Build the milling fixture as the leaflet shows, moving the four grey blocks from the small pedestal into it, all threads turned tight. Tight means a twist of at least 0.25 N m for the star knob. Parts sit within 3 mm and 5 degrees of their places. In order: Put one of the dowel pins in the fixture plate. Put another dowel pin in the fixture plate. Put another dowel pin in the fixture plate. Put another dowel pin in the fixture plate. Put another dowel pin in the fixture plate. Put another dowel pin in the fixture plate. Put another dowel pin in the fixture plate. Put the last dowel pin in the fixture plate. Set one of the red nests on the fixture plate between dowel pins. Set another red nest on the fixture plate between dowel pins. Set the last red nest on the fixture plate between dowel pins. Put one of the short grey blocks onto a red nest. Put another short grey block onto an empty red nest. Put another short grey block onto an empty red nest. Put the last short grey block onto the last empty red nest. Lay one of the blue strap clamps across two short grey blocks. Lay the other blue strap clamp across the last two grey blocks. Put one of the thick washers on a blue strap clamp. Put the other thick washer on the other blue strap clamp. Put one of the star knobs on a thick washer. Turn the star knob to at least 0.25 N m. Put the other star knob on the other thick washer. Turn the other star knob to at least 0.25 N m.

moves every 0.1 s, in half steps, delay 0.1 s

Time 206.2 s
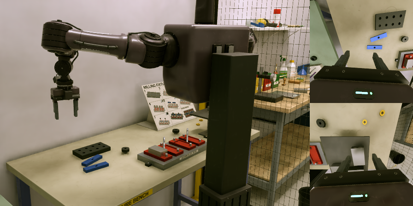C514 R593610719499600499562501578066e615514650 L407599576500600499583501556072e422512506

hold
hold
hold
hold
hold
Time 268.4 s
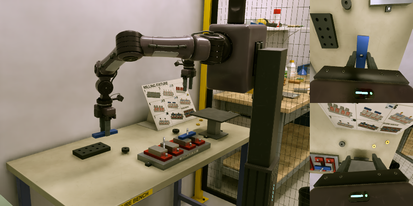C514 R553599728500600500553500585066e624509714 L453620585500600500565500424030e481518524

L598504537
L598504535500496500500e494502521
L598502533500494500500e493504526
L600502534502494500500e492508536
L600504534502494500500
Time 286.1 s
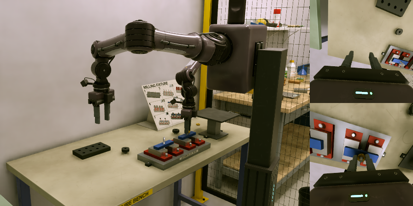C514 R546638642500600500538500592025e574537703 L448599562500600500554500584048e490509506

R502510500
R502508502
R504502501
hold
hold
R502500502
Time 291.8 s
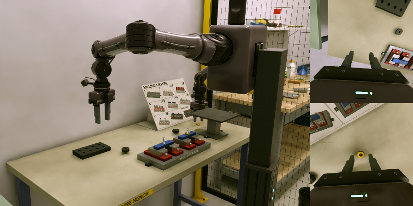C514 R575654743500600500589500545044e622532715 L448599563500600500554500584048e491510506

R497520496e472508501
R500520498e474508501
R500514498
R504512497
R502508498
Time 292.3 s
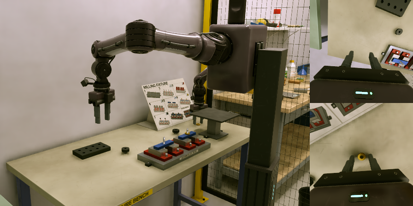C514 R574659742500600500589500545044e618534715 L448599563500600500554500584048e490509506

hold
R500500500
hold
hold
R502498498500500500460
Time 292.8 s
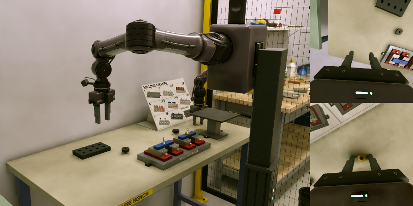C514 R574660742500600500589500545044e617535715 L448599563500600500554500584048e491509506

R502498498500500500460
R502498498500500500460
hold
R502498500500500500460
hold
hold
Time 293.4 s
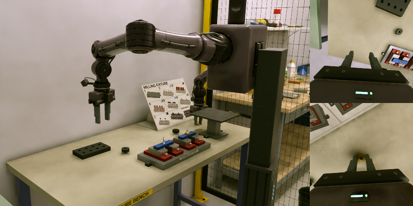C514 R574660742500600500589500545024e617535715 L448599563500600500554500584048e491509506

hold
R502498498
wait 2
R502480498
R502460498
R502438498
R502422498
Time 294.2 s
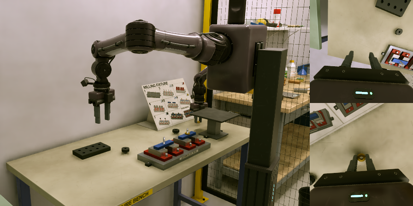C514 R574652742500600500589500545024e622531715 L448599563500600500554500584048e491509506

R502406498
R502396498
R502392498
R499392494500500498500
R490402481500498498500
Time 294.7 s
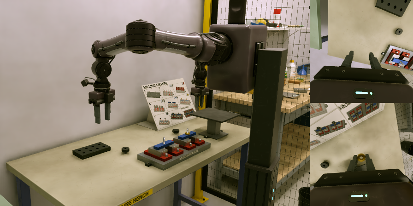C514 R574622742500600500589500545024e635523713 L448599563500600500554500584048e490509506

R481420465500496498500
R466448437500492500500e491484504 Le497502505
R454476415500488500500
R448494408500486500500
R448502404498486500500
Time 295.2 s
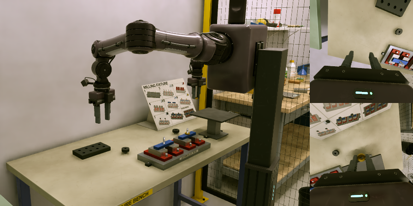C514 R564613725500600501585499553024e633520713 L448599563500600500554500584048e490510506

R448506404498486500500
R448506406500488500500
R448506406500488500500e427496510
R448506406500486500500e420494507
R448506406500486500500e413500502
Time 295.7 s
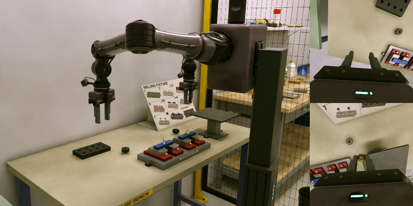C514 R549615699501600501578499563024e615520716 L448599563500600500554500584048e490510506

R448508408498486500500e412508498
R454512415498488500500e415508491
R462518426500490502500e424510488
R471518442500492502500e436512485
R478516459500494500500e449508487
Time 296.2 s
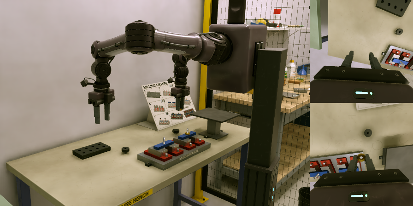C514 R536619677500600501570499571024e594522714 L448599562500600500554500584048e491510505

R487512474498496500500e468508490 Le496496509
R493508485
R499504494
hold
hold
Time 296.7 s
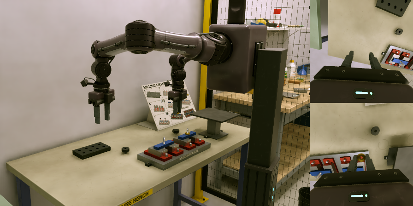C514 R534621673500600500569500572024e590523712 L448599562500600500554500584048e491509505

hold
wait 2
R504498501
R505498503
hold
hold
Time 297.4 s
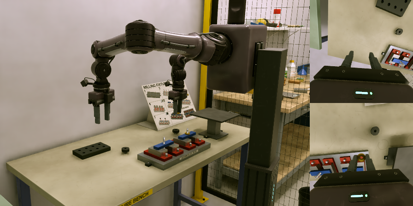C514 R534621674500600500569500572024e590523712 L448599562500600500554500584048e491509505

hold
B499502500
B498510500
B496520500
B493530501
B491538501
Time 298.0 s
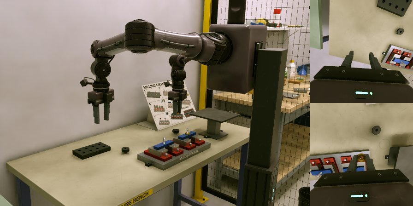C514 R533621669500600499569500572024e587523705 L447598558500600499554501584048e488510498

R500496490502498500500 B490546501
R501498494 B489551501
B488554501
B488555501
B488553501
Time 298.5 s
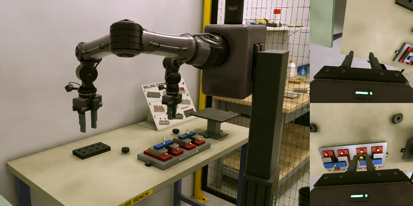C514 R523621642500600500568499573024e577523678 L437599530500600500553500585048e479509471

B489550501
B490545501
B491539501
B493531501
B496521500
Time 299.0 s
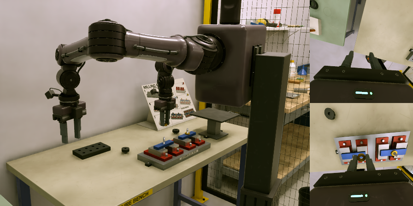C514 R514621617501600501568499573024e569523655 L428599505500600500553500585048e471509448

B498510500
hold
hold
hold
hold
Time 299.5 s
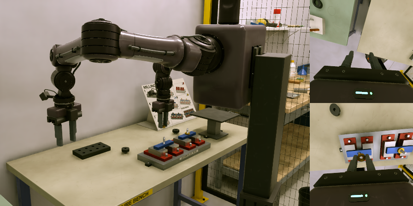C514 R513621615500600500568500573024e568523653 L428599503500600499553500585048e470509446

hold
hold
hold
hold
hold
